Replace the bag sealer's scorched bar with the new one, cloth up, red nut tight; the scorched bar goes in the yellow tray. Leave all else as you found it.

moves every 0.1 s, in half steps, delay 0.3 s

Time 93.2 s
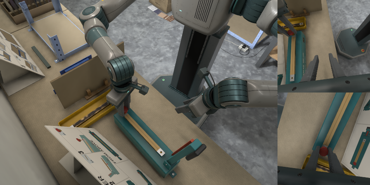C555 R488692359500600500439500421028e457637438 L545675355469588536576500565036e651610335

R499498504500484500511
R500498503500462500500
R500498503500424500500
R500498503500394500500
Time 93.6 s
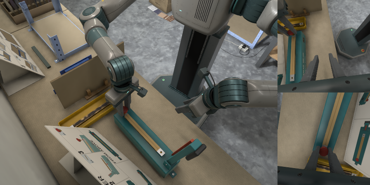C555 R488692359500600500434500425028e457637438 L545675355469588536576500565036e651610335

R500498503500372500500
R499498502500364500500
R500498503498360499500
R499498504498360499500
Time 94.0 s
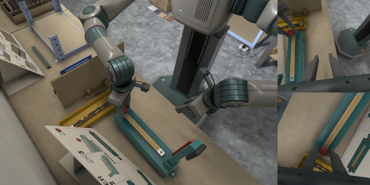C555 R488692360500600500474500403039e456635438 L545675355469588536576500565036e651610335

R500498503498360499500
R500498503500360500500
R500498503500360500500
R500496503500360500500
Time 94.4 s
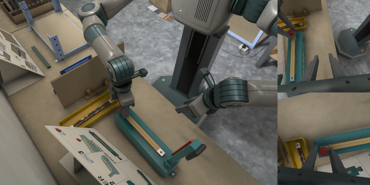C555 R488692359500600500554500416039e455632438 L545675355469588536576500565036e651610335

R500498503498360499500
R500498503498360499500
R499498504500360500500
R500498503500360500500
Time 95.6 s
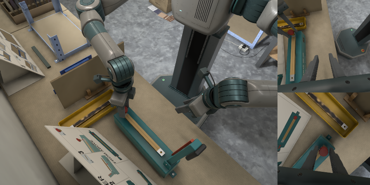C555 R488692360500600501518499598039e455626438 L545675355469588536576500565036e651610335

R500496503500360500500
R499496502500360500500
R499496502500360500500
R500498503500368500500
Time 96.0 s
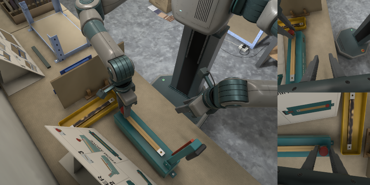C555 R488692360500600500431500573039e454624438 L545675355469588536576500565036e651610335

R500498503500406500500
hold
hold
R499498504500498500461
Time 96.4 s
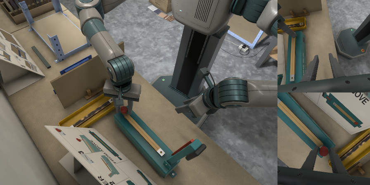C555 R488692359500600500400500509039e454623438 L545675355469588536576500565036e651610335

hold
hold
hold
R500500503500502500500
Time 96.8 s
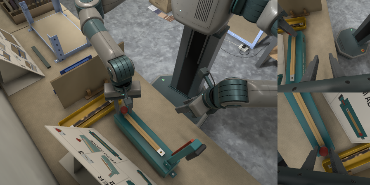C555 R488692359500600500401500488029e454623438 L545675355469588536576500565036e651610335

R500500503500516500500
R500500503500538500500
R500500503500574500500
R500500503500606500500
R500500503500628500500e504518498
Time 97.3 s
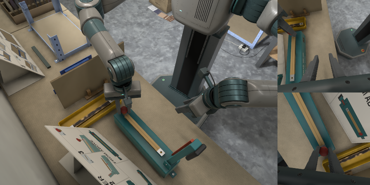C555 R488692359500600500400500493028e454623438 L545675355469588536576500565036e651610335

R500500503500638500500
R500500503500640500500
R500500503500640500500
R500500503500640500500
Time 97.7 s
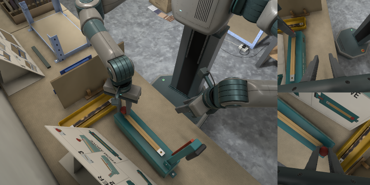C555 R488692359500600500414500552028e454625438 L545675355469588536576500565036e650610335

R500500503500640500500
R500500503502640501500
R500500503502640501500
R500500503502640501500
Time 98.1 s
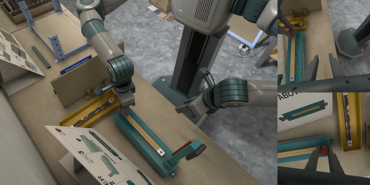C555 R488692359500600500481500598028e454626438 L545675355469588536576500565036e651610335

R500500503502640501500
R500500503502640501500
R500500503502640501500
R500500503500640500500
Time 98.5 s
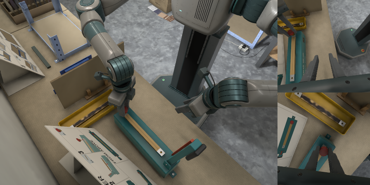C555 R488692359500600500560500580028e455628438 L545675355469588536576500565036e651610335

R500500503500640500500
R500500503500640500500
R500500503500640500500
R500500503500640500500
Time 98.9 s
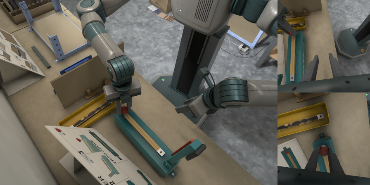C555 R488692360500600500598500520028e455629438 L545675355469588536576500565036e651610335

R500500503500640500500e508522496
R500500503500640500500
R500500503500640500500
R500500503500640500500
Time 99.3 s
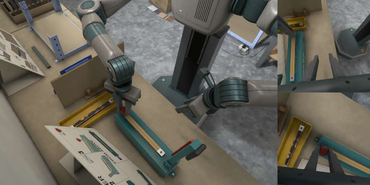C555 R488692359500600500574500433028e455632438 L545675355469588536576500565036e651610335

R500500503500640500500
R500500503500640500500
R500500503500634500500
R499500504500594500500
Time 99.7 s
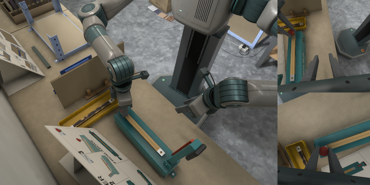C555 R488692359500600500511500401028e456634438 L545675355469588536576500565036e651610335

R499498504500550500500
hold
hold
hold
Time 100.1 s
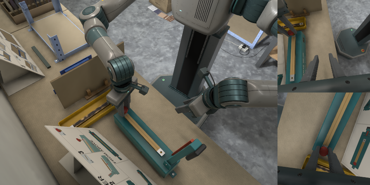C555 R488692359500600500436500423028e457637438 L545675355469588536576500565036e651610335

R500500503500484500511
R500500503500462500500
R500498503500426500500
R500496503500396500500
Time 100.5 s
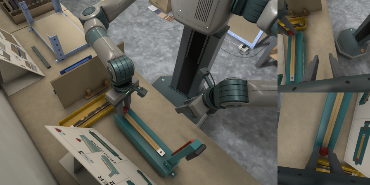C555 R488692359500600500434500425028e456637438 L545675355469588536576500565036e651610335

R499496502500376500500
R500498503500368500500
R500498503500366500500
R499498504498366499500
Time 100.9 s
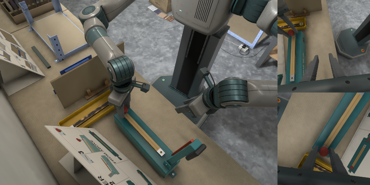C555 R488692360500600500473500404039e456635438 L545675355469588536576500565036e651610335

R500496503498366499500
R499498504500364500500
R500498503500364500500
R500498503500366500500
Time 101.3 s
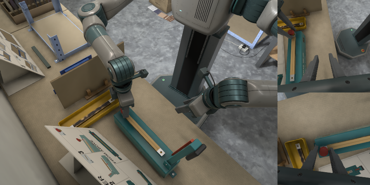C555 R488692359500600500550500413039e455632438 L545675355469588536576500565036e651610335

R500498503500366497500
R500498503500366497500
R500498503498366499500
R500498503500366500500
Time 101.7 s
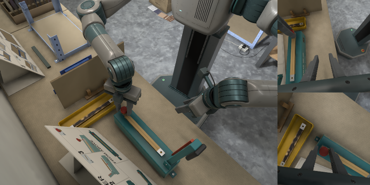C555 R488692360500600500597501476039e455630438 L545675355469588536576500565036e651610335

R500498503500364500500
R500496503500364500500
R500498503498366499500
R499498504498366499500
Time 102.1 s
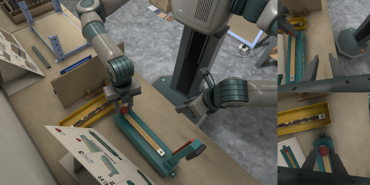C555 R488692360500600500585500553039e455628438 L545675355469588536576500565036e651610335

R499498504500366500500
R500498503500366500500
R500498503500366500500
R500498503500366500500
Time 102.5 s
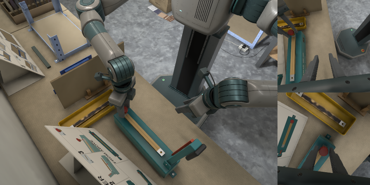C555 R488692360500600500530500595039e454626438 L545675355469588536576500565036e651610335

R500498503500364500500
R500498503500364500500
R499498502500366500500
R499498502500374500500
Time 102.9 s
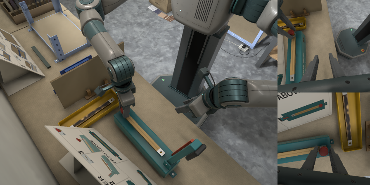C555 R488692360500600500444500583039e454625438 L545675355469588536576500565036e651610335

R500498503500410500500
R500498503500452500500
hold
R499498504500498500461
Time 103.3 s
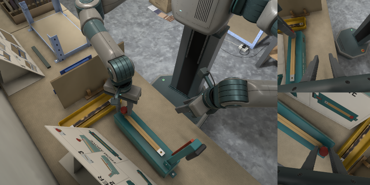C555 R488692359500600500404500528039e454624438 L545675355469588536576500565036e651610335

hold
hold
hold
R500498503500502500500
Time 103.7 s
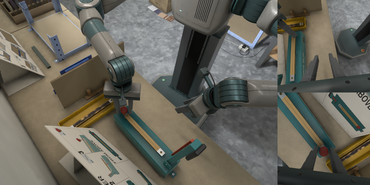C555 R488692359500600500400500507029e454624438 L545675355469588536576500565036e651610335

R500498503500516500500
R500500503500536500500
R500500503500572500500
R500500503500602500500
R499500504500624500500e503518500
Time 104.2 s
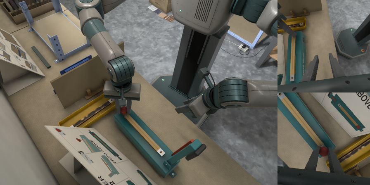C555 R488692359500600500401500512029e454624438 L545675355469588536576500565036e651610335

R500500503500632500500
R500500503500634500500
R500500503500634500500
R500498503500632500500
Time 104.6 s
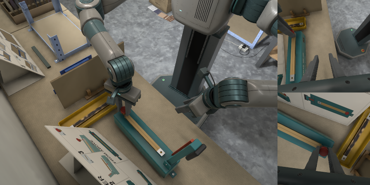C555 R488692359500600500425500566029e454625438 L545675355469588536576500565036e651610335

R500498503500632500500
R500498503500634500500
R500498503500634500500
R500498503500634500500
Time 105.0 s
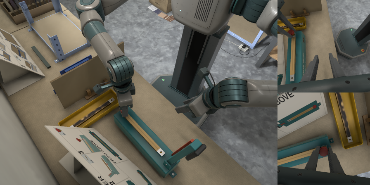C555 R488692359500600500494500600029e454627438 L545675355469588536576500565036e651610335

R500498503502634501500
R500498503502634501500
R500498503502634501500
R500498503500634500500
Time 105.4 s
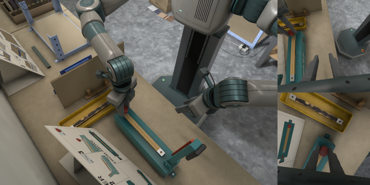C555 R488692360500600500560500580029e454628438 L545675355469588536576500565036e651610335

R500498503500634500500
R500498503500634500500
R500498503500630500500
R500498503500618500500
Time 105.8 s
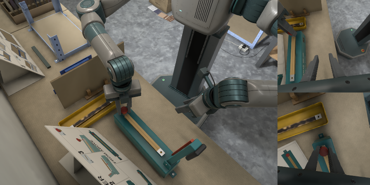C555 R488692360500600500600500503029e455630438 L545675355469588536576500565036e651610335

R500498503500606500500
R500498503502596501500
R500498503502594501500
R500498503502592501500e511516493
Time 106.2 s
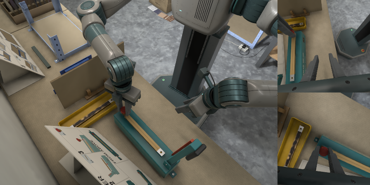C555 R488692360500600500581500441029e455631438 L545675355469588536576500565036e651610335

R500498503502592501500
R500498503500594500500
R497498503500590500500
R497498503500564500500
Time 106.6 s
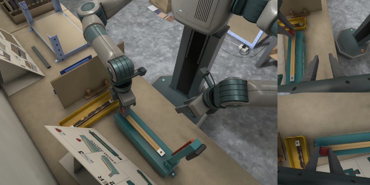C555 R488692359500600500531500405029e456634438 L545675355469588536576500565036e651610335

hold
hold
R500498503
hold
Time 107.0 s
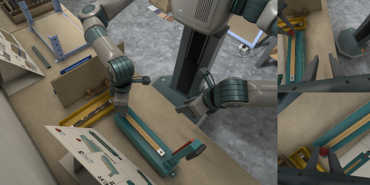C555 R488692359500600500487500401028e456635438 L545675355469588536576500565036e651610335

R500498503500504500522
hold
R500498503500504500500
hold
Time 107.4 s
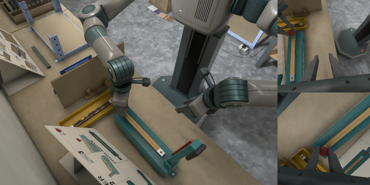C555 R488692359500600500485500401028e456635438 L545675355469588536576500565036e651610335

hold
R499490504
R499480504
R500466503
